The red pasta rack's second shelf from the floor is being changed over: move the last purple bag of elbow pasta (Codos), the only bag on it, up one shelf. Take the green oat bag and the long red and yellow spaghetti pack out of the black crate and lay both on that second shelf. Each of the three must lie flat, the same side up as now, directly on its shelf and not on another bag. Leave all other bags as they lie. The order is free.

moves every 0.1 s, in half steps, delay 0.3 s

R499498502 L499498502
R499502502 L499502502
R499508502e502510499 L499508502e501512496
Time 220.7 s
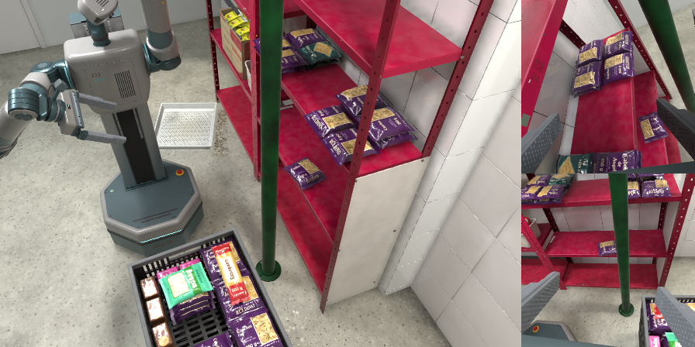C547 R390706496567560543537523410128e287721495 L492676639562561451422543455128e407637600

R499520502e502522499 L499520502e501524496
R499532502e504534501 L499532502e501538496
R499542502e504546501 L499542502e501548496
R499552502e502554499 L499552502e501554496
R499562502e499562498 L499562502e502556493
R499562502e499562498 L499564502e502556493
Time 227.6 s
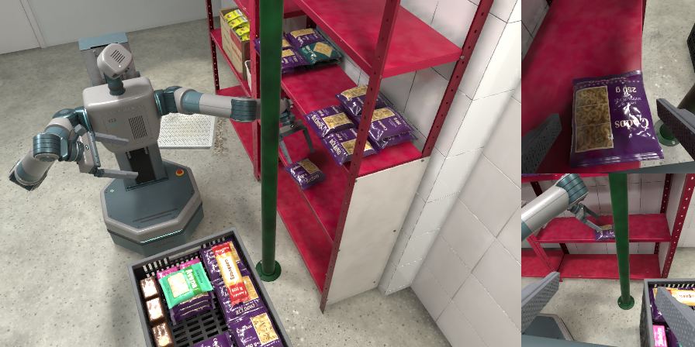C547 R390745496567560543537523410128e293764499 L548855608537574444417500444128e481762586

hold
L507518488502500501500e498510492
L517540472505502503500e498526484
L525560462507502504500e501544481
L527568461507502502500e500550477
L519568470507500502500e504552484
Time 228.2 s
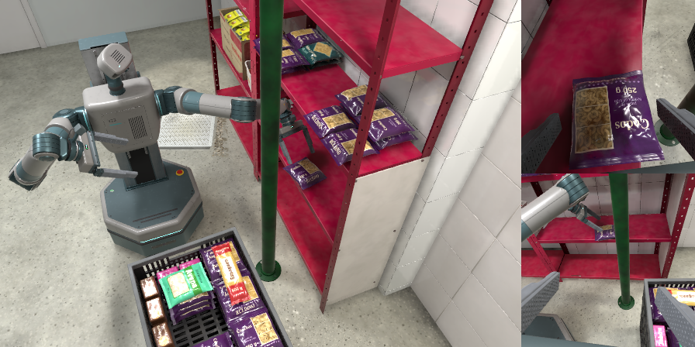C547 R390745497567560543537523410128e293764499 L549856607537575445417500444128e481762586

L510564483
L504558493
L499552498
L498538501
L498524501500500500490
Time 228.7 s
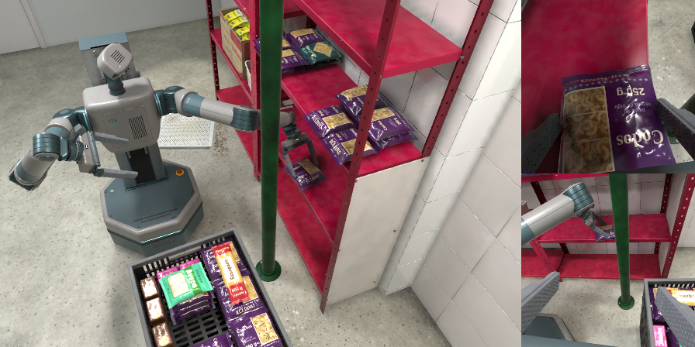C547 R390745497567560543537523410128e293764499 L553871600535578448417500445128e482771583

L498516501501500502490
L500514500501500502490
L501512502501500502490
L501512502502498501490
L501512504502498501490
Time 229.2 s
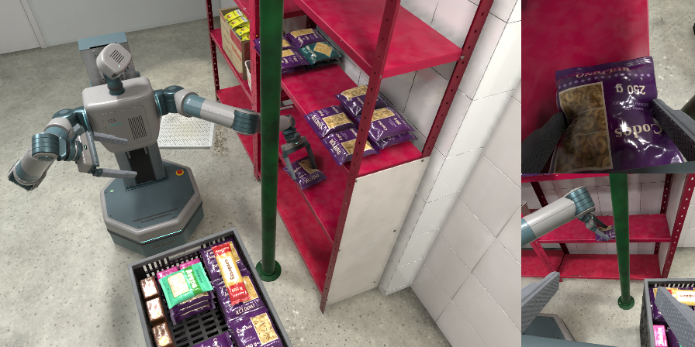C547 R390745496567560543537523410128e293764499 L553875600535577447416501445111e483776583

L501512502502498501490
L501512502502500501490
L501512502502500501490
L501512502502500501490
L501512502502500501490
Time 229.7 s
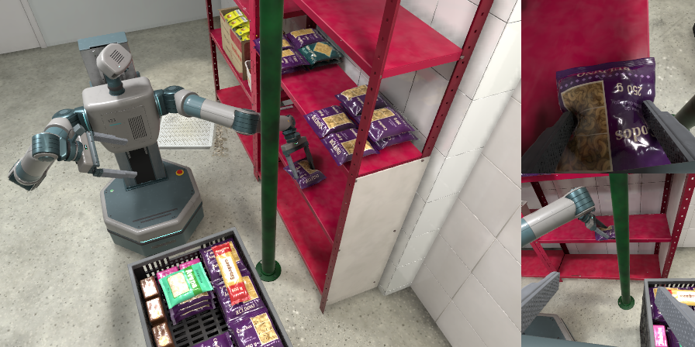C547 R390745496567560543537523410128e293764499 L553875600535577447417500445092e483776583

L499512502502500501490
L499512504502500499490
L499512504502500499490
L501512504502500501490
L501512504502498501490
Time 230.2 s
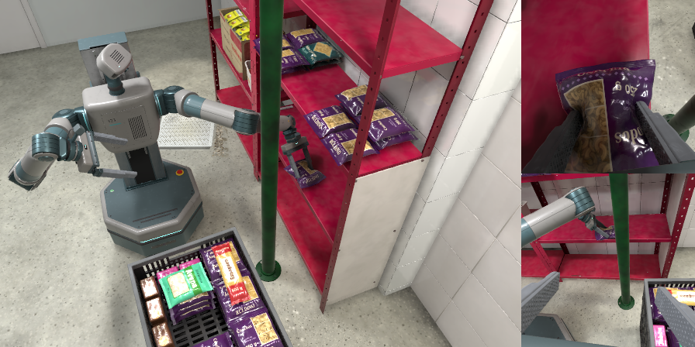C547 R390745496567560543537523410128e293764499 L553875600535577447417500445069e483776583

L501512504502498501490
hold
L499512502502500501500
L499512504502500501497
hold
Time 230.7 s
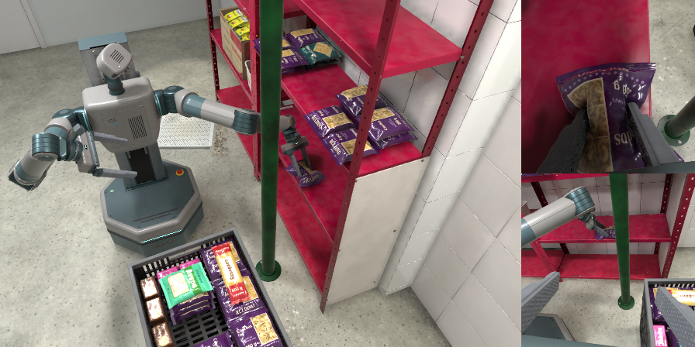C547 R390745496567560543537523410128e293764499 L554875600536577447417500445053e483776583

hold
hold
hold
L497498505505500503497
L496480507505500505500
L490452517505500505497
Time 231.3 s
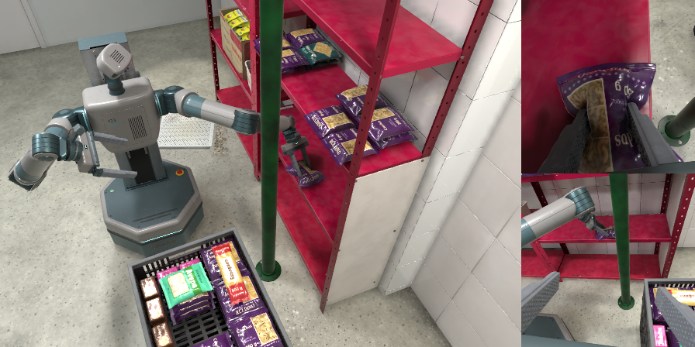C547 R390745497567560543537523410128e293764499 L554875600536577447417500445052e483776583

L483428528e487448499
L476422534502500499497
L474434534
L480460524500500500497
hold
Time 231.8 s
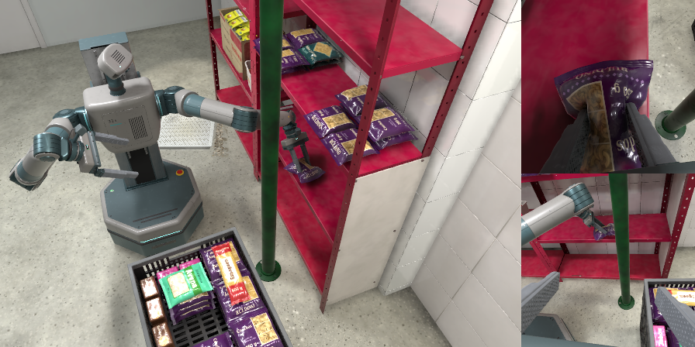C547 R391745497567560543537523410128e293764499 L552867603534579449417500444047e482772582

L497492503498500501497
L498496501
L498496501499500498497
hold
L498496501500500500497
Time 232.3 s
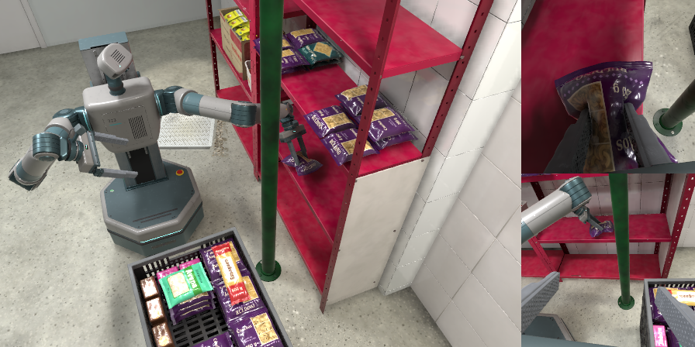C547 R390745496567560543537523410128e293764499 L549861606534579449417500444043e481766583

hold
L499496502500500500497
hold
L498496501499500498497
L494490500
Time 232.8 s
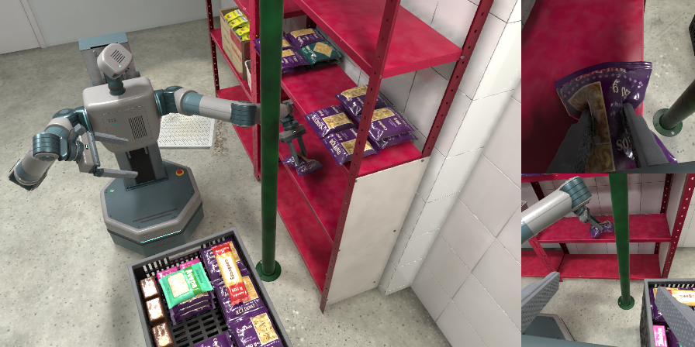C547 R390745497567560543537523410128e293764499 L549861606534579449417500444039e481766583

L479466500498496499500
L462436498498488499500
L441412498499482498500
L429398497504476499500e414422445
L420394497504474501500e398416439
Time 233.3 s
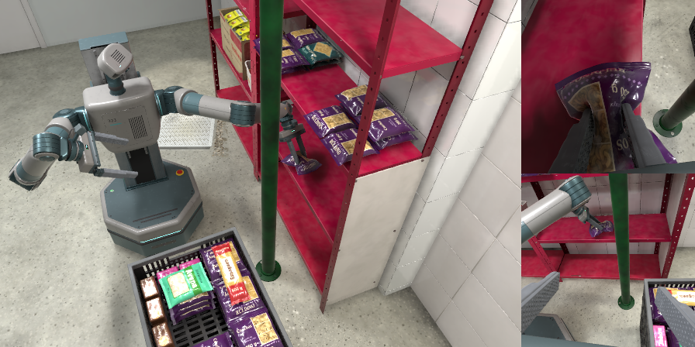C547 R390745497567560543537523410128e293764499 L548859606535579449418500443037e480765583

L420390497505472503500e389418444
L420388497505472503500e381424446
L423386499505472503500e374428450
L425384498504470505500e369434456
L427382498504470505500e364440461
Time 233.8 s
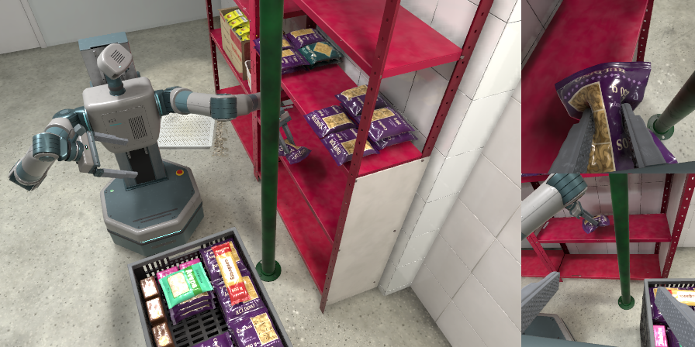C547 R390745496567560543537523410128e293764499 L533837605544580458429502429037e462748572

L431380499504470507500e364448468
L435378498504470507500e366456473
L439376498502468508500e371468478
L443374497502466508500e379478482
L448372498502466508500e390486485
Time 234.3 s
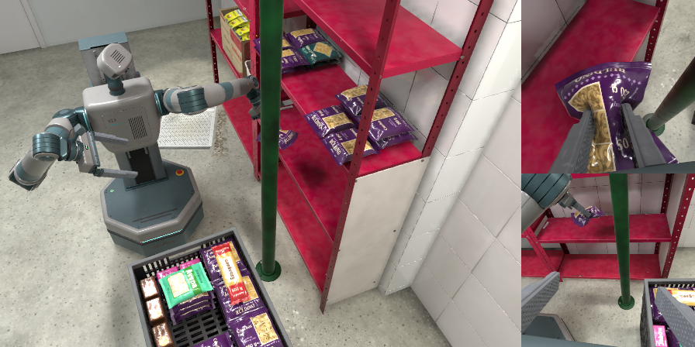C547 R390745497567560543537523410128e293764499 L517813605549582471446502416037e435734564

L449370498500466506500e403492488
L454370498500464506500e418498490
L460368497497462505500e433502492
L473366499498462501500e465518485
L490366503497462497500e509538473
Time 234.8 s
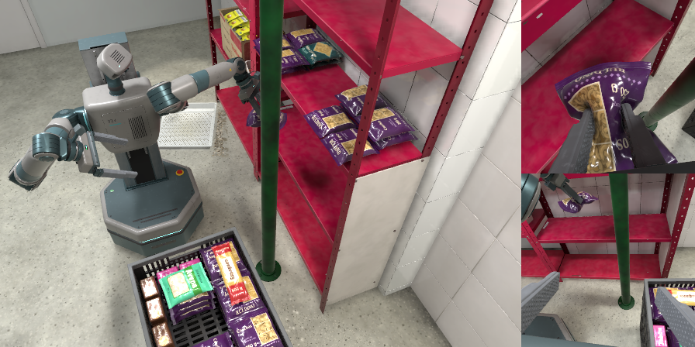C547 R390745496567560543537523410128e293764499 L505786604550585484469500405037e409728561

L522374511498462492500e547540474
L555388520499464488500e568524489
L588412531500468485500
L609436542500472484500
L621458547502474485500
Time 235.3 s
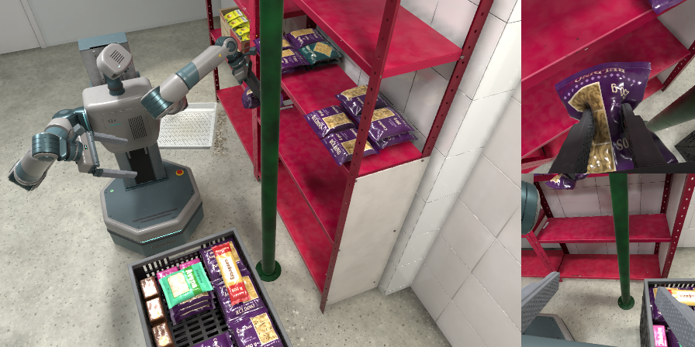C547 R390745496567560543537523410128e293764499 L503758604554584497497499400037e404731558

L628472549503474487500
L629482551503474489500
L629488551503474489500
L627498554504476491500
L622508551502478493500
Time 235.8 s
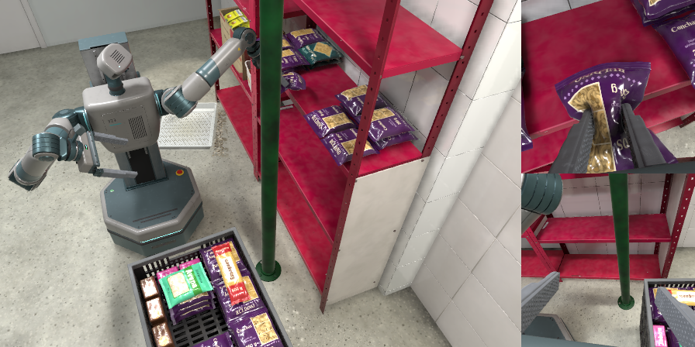C547 R390745496567560543537523410128e293764499 L528747613560579511518499402037e425733561

L608528544502482493500
L587544536501488496500
L552558523
L522562512
L504556505
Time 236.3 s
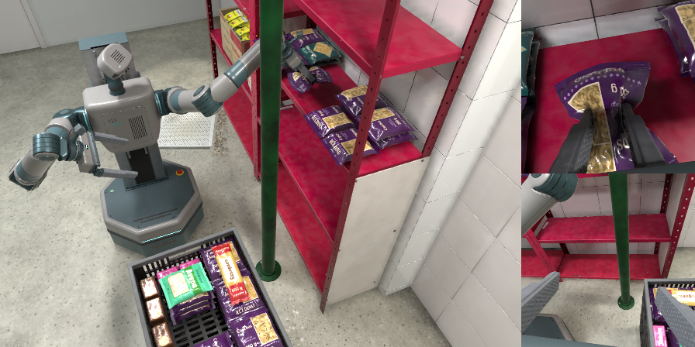C547 R390745497567560543537523410128e293764499 L554750623561576523535500406037e448737569

L496544501
L496526501
hold
hold
hold
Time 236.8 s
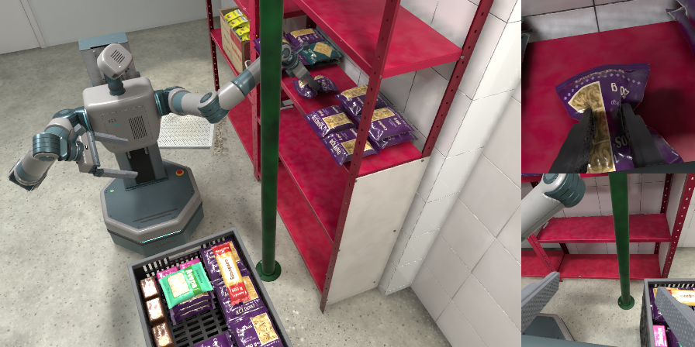C547 R390745496567560543537523410128e293764499 L559762625561576523536500407037e453745567

hold
L498506501500500500540
L496504499501500502540
L493484498501500502540
L487458497501500502536
L482430497
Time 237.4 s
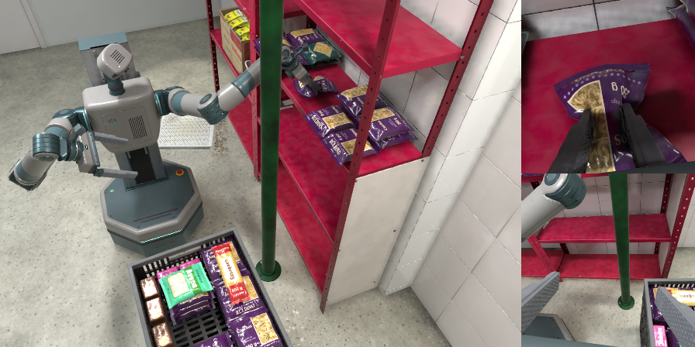C547 R390745497567560543537523410128e293764499 L559763625562575524536500407052e453746567

L473414491
L452414484
L433426475
L410444467
L395462461
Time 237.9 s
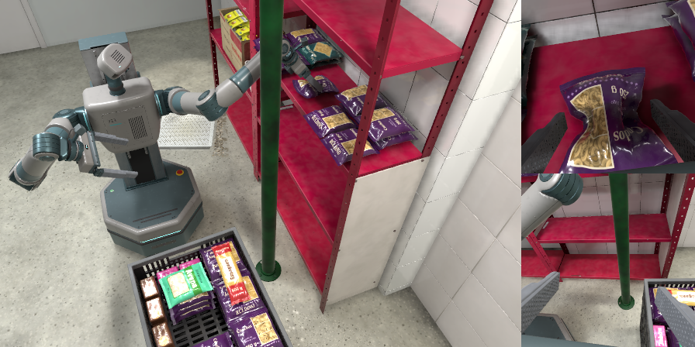C547 R390745497567560543537523410128e293764499 L556754624561576524536501407112e452741568

L388474457
L389480459
L405484464
L425488476
L454492486
